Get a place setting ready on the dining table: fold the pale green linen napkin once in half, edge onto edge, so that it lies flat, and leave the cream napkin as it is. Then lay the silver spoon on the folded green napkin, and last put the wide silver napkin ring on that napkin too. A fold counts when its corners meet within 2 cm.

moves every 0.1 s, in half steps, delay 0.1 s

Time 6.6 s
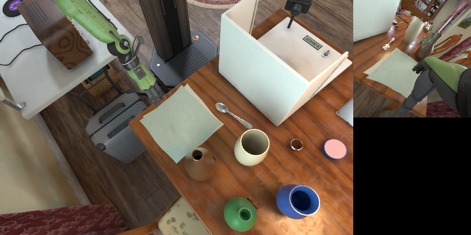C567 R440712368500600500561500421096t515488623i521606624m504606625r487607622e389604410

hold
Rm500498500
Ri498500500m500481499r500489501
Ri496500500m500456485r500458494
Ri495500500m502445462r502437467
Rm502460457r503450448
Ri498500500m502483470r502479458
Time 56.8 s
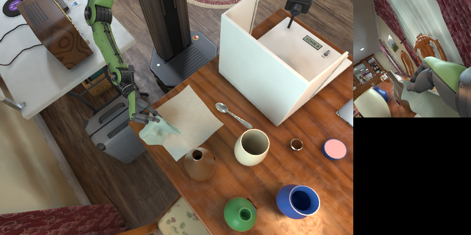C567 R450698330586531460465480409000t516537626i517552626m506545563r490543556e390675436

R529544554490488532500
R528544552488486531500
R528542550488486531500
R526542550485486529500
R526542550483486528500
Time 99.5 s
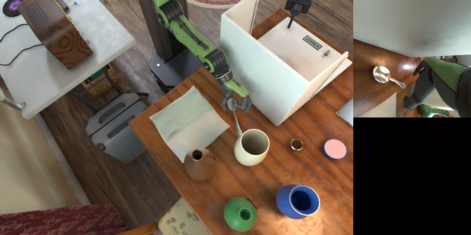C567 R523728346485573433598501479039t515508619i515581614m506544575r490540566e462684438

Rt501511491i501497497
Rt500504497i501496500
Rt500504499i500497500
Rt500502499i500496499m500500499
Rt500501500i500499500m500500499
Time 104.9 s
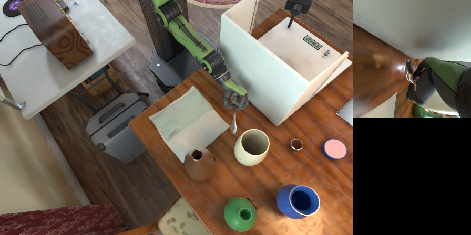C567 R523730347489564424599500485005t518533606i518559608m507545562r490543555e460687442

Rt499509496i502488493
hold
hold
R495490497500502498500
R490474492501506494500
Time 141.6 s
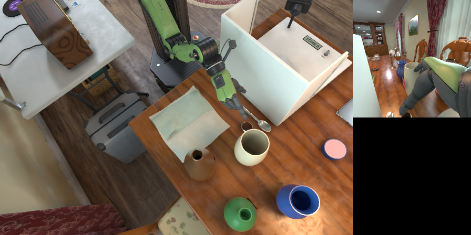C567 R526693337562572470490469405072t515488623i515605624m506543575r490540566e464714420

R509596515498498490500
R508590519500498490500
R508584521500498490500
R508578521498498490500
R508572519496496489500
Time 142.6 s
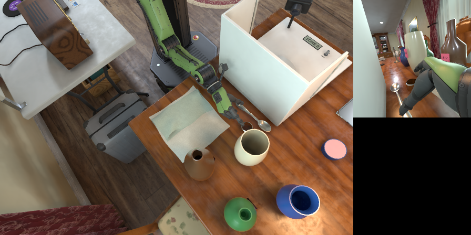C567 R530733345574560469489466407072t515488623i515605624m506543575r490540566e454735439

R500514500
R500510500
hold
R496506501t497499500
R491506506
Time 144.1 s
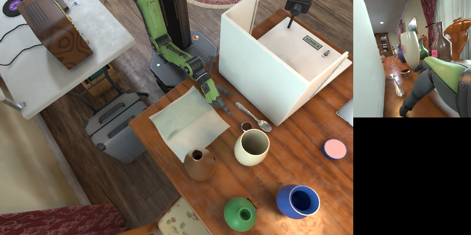C567 R518737360574560470489466407072t514487623i515605624m506543575r490540566e441743451

R486500523
R492502514t499499500
R497498507500500500500
R500490502
R505472493t500499500
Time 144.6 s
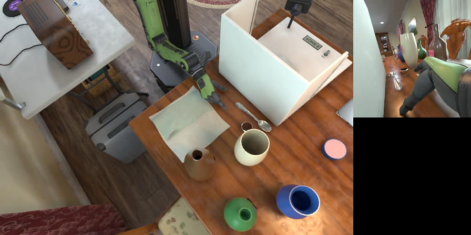C567 R514737365574560470490466406072t514487623i515605624m506543575r490540566e436745454

R513454483498502498500t501501501
R527452468t502501501
R541470449
R553488435
R559498427498498502500
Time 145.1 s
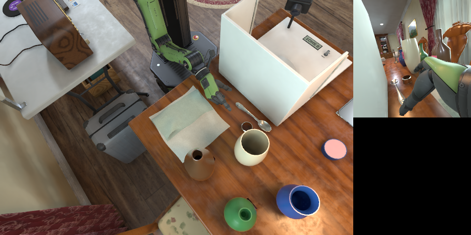C567 R520728358574560469489465407072t515488623i515605624m506543575r490540566e444741447

R556500430494498503500
R551500439490496502500
R540502454488496500500
R525502469490498500500
R511502484
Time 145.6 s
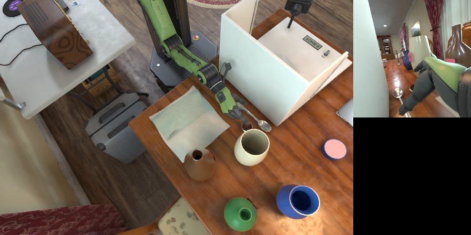C567 R534728342574559467492460409072t515488623i515605624m506543575r490540566e457732436

hold
R502500498
R500500500
hold
R496502503
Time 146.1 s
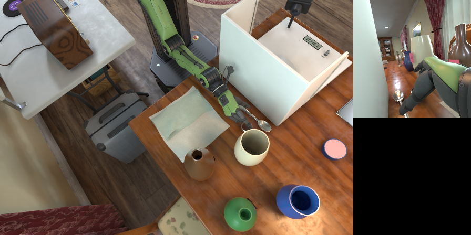C567 R536729339574558466492458410072t515488623i515605624m506543575r490540566e459730435

R493502505504502499500
R485504509508502498500
R478510514510504498500
R475522517510504500500
R480530514508502500500
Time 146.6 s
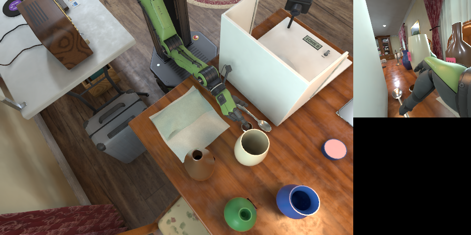C567 R533730341574559468490462408072t515488623i515605624m506543575r490540566e457732436

R490532510
R495528507
R499520504
R500516502
R500512498498500500500
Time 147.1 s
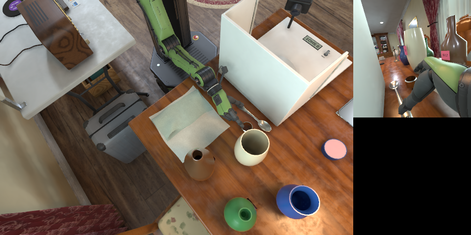C567 R530736344574560469489466407071t517488623i515605624m506543575r490540566e454735439

R500508498t496499500
hold
Rt495498499
Rt494498499
hold
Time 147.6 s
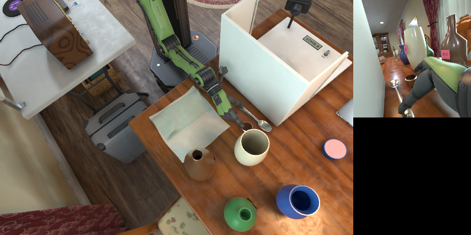C567 R530737344574560469489465407070t518489624i515605624m506543575r490540566e454735439

R499502496t493497499
R502496498500500502500
R502488500502500502500
R500486498509502504500t495497499
R497494494520504508500t498498499
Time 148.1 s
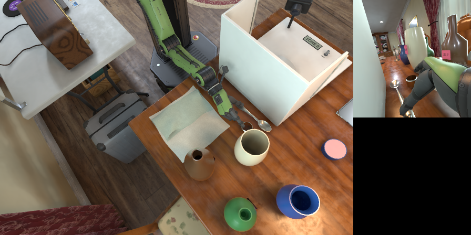C567 R531736344574561470489467406072t513488623i515605624m506543575r490540566e454735439

R495500495527506511500t502500500
R491506498531508510500t504501501
R489510498528510509500
R492518500525508505500
R496522499517506503500
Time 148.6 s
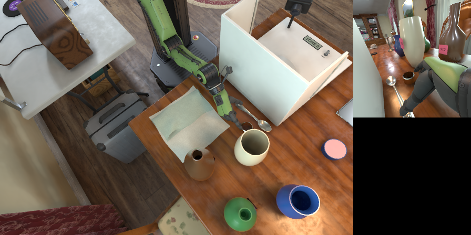C567 R529737344567572481485488402072t514487623i515605624m506543575r490540566e458730434

R498522500
R500516500502502500500
R500510500
R498508502
R495508505
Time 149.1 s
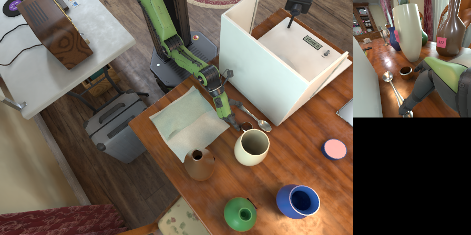C567 R528741344566574485482496402072t516487623i515605624m506543575r490540566e458729433

R492506510
R486506513t497500500
R485506515t495499500
R485504515
R488504512t493499499
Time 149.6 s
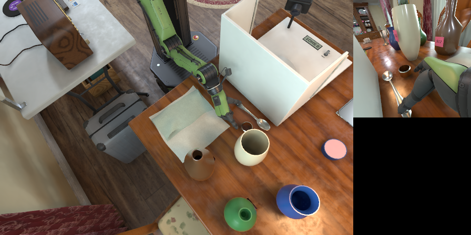C567 R526741347566574485482496402071t519489624i515605624m506543575r490540566e456731435

R492504510t493498499
R493506507t493498499
Rt493499499
R498506500t493499499
hold
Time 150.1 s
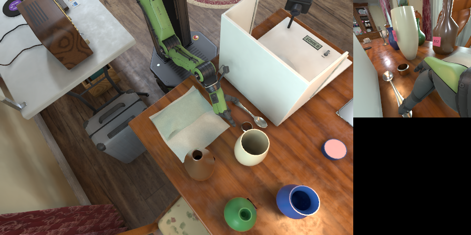C567 R524741349566574484481496402072t517488623i515605624m506543575r490540566e455733437

Rt492499499
R496506503
R495506505t492500498
R490508510
R485508517
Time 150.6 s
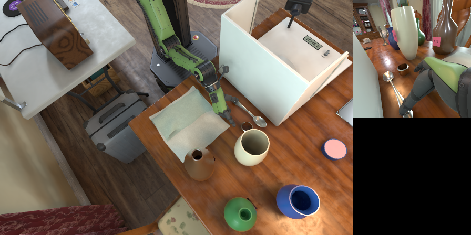C567 R524741350566574485481496402072t515488623i515605624m506543575r490540566e455733437

R480506522t497499499
R479508527500500502500
R477508529t492500499
R477506529t494499499
R477506529498500500500
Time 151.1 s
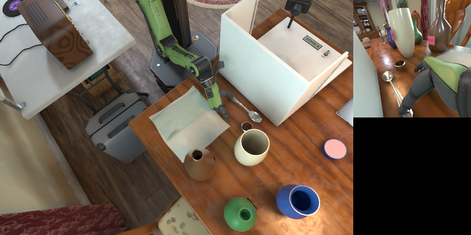C567 R519741356566574485481497402072t516488622i515605624m506543575r490540566e450737441

R475506529t496499499
R477506527t496499499
R480506522
R485506517t496499499
R490506512
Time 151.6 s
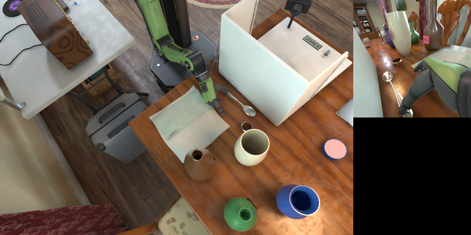C567 R514741363566574484480496402072t517488622i515605624m506543575r490540566e445741446

R493498507498498502500t497499499
R496488503496498503500t495499499
R500478500494496501500t497499499
R502470500492496502500t497500500
R502476500t501501502
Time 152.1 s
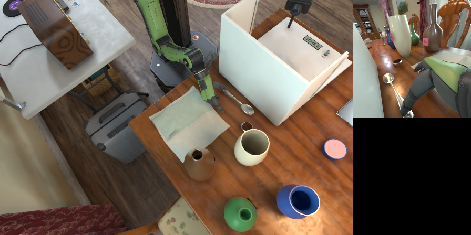C567 R513738364565574483482493402073t513487621i515605624m506543575r490540566e444741446

R500488500
Rt499501501
Rt501500500
hold
R504500497498498498500
R509498492496498499500
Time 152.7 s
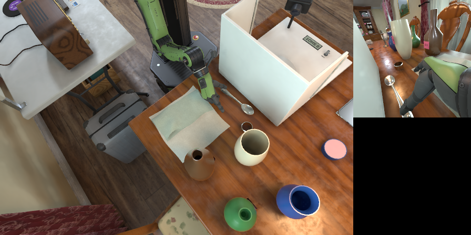C567 R513736364565574482482492402071t514488623i515605624m506543575r490540566e444741445

R519494482493496497500
R531490470489496494500
R542492463486494490500
R549494460486494489500
R550498462488496488500
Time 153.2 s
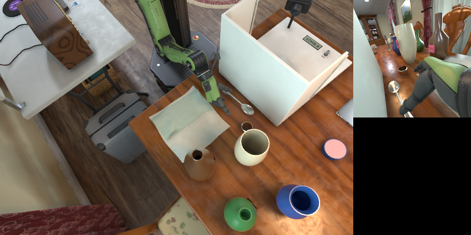C567 R520734358568570479485485402072t515488623i515605624m506543575r490540566e448739444

R547506471492496489500
R535512481490496490500
R520516490486496489500
R507518497486498490500
R500516500491498494500
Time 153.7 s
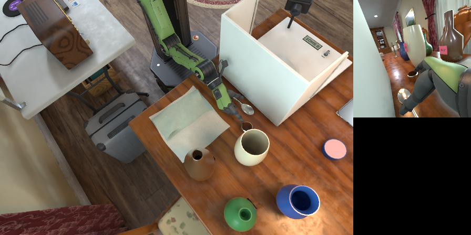C567 R531736351576560474487475404072t515488623i515605624m506543575r490540566e454737442

R498510498
R495506495500500502500
R492500491503502504500
R488498488503502504500
R485500487503502506500
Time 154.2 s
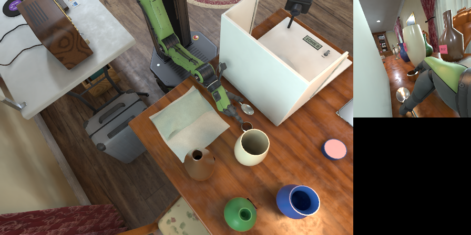C567 R530738350577558472487472405072t515488623i515605624m506543575r490540566e452737443

R482502483508504509500
R480502481510504510500
R476500482507506507500
R475502485505506503500
R471500487502506502500
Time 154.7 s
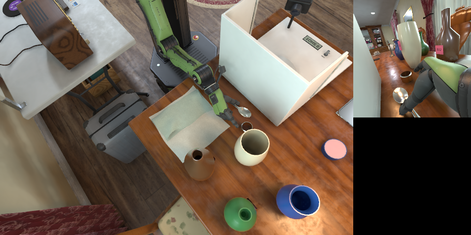C567 R525739346572564473485477404072t515488623i515605624m506543575r490540566e451735439

R471500489
R474500491500504500500
R480500494
R487500496500502500500
R493500497
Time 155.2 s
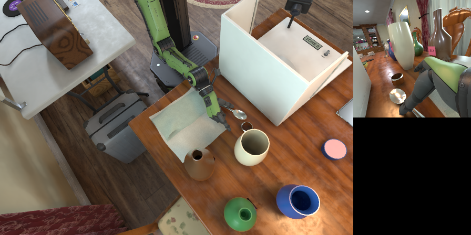C567 R518739343570565471481478404072t515488623i515605624m506543575r490540566e447736437

hold
hold
hold
R500494500
R498488500502502502500
R489482508507504505500
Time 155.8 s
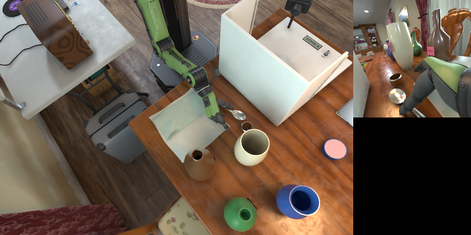C567 R517738342570565470480478405072t515488623i515605624m506543575r490540566e446736437

R479480518512506508500
R460490524516508507500
R444500527516512507500
R438500528511512506500
R438496526509512504500
